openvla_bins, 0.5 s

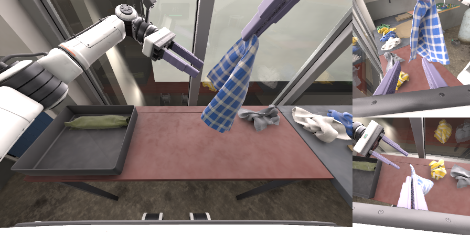R 153 -173 240, -25 26 93, 97 12 22, 3. L 68 -163 390, 85 52 10, -36 70 -62, 56. Base. Head 0 49. Camera 1277, 0 -66 -75

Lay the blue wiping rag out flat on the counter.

128 128 128 128 128 128 4 159 144 130 128 135 136 112 128 128 128 128 128
